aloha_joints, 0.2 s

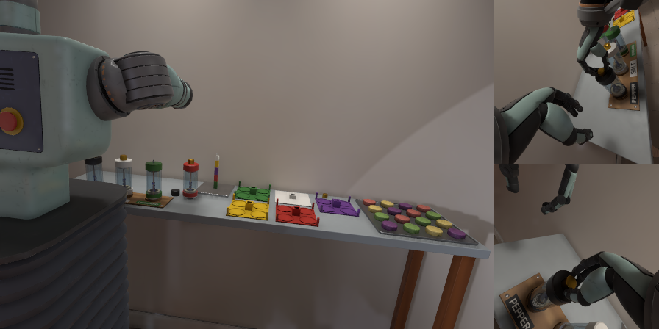R joints 90 16 -84 106 78 -102 131, 379 115 1004, 0 0 -100, 97 25 0, 13, tips 12 26 104, 21 54 105, 5 49 105. L joints 102 100 -113 136 86 -34 30, 369 262 1046, 0 0 -100, -77 64 0, 33, tips 13 -17 104, 20 -62 105, 6 -62 105. Torso joints 319. Base. Camera -521 -509 1244, 97 9 -24, 11 -99 8
[1.772, 1.751, -1.980, 2.372, 1.500, -0.599, 0.520, 0.40, 0.013, -0.017, 0.104, 0.020, -0.062, 0.105, 0.006, -0.062, 0.105, 1.573, 0.278, -1.462, 1.853, 1.366, -1.782, 2.280, 0.16, 0.012, 0.026, 0.104, 0.021, 0.054, 0.105, 0.005, 0.049, 0.105, 0.319, 0.000, 0.000, 0.000]

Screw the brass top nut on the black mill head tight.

[1.772, 1.752, -1.980, 2.371, 1.500, -0.598, 0.518, 0.40, 0.013, -0.016, 0.105, 0.020, -0.062, 0.105, 0.006, -0.063, 0.105, 1.573, 0.277, -1.462, 1.852, 1.366, -1.781, 2.279, 0.21, 0.010, 0.023, 0.104, 0.019, 0.055, 0.105, 0.005, 0.054, 0.106, 0.319, 0.000, 0.000, 0.000]
